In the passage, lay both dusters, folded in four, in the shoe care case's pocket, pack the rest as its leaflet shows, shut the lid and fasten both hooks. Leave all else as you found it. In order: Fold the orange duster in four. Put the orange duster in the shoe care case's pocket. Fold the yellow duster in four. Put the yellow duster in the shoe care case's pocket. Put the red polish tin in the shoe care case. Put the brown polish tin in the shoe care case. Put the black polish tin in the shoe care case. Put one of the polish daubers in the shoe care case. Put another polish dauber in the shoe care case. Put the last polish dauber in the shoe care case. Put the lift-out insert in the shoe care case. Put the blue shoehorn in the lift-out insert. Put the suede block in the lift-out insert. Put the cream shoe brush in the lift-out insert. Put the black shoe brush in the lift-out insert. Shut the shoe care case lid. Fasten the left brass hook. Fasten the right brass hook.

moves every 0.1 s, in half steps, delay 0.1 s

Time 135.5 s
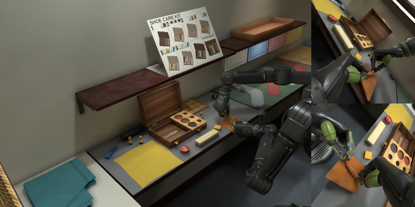C529 R587718596535589529432545442000t515538625i523550626m504548625r490543556l478542551e659662598 L596716575495522597598482509000t512458625i524450625m506445628r490457556l478458551e594718464

R493520499505500497500e483492483 L492528484e528508468
R496512502504500498500e486492489 L496522486e526506474
R498506503e491494493 L499516489e519504482
R499500507503500500500
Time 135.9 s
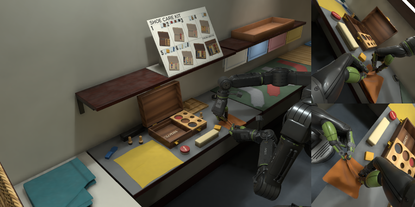C529 R585723594538587531434549443000t516539625i523551626m504548625r490543556l478542551e655662595 L593722573495521598598480509000t512457624i524450625m506445628r490457556l478458551e600720459

hold
hold
R502498507 Le509502495
Rt500514494i499494497m502498497r500499502l500499501 L504502495498500499500t505488495i498503498m500508494r500501502l500501501
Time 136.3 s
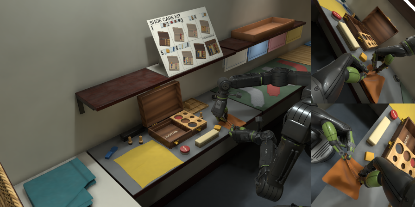C529 R585723594539587532434550444000t516539625i523551626m504548625r490543556l478542551e655661594 L593723573495521598598481509000t512457624i524450625m506445628r490457556l478458551e601720458

R506496505t499498498i501508500m502510500r500498506l501498505 L505502497t504505499i500489501m501495497r500501503l501502505e519506495
R507496503t499487499i500516500m502520500r500497507l500499505 L507502498t503517500i501482501m500488498r500502508l501502508e524508496
R506498499t498483500i500516499m501520501r500499507l501499507 L506500499t502520501i500483500m500486499r500502507e521506499
R502498494t499487501m501513501 Li499489499m500490500e518504499
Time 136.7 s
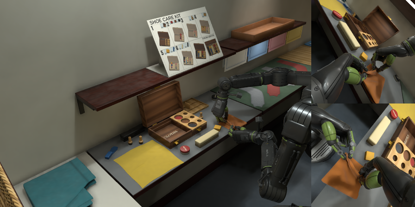C529 R586723594538587532434550444007t516536623i524559626m506558625r490540561l478540555e655661595 L594723572495522597597480510007t515462624i524441626m506440625r490458560l478461555e605721457

R498498493m500504500r500500502l501499503 L500498497t500505500i499496500m500497500r500500502l500500502
R496496492t500499500r500500502 L495498493r500500502e513502493
R492496491m500499500r500500501 L495498491
R492496491 L496496489
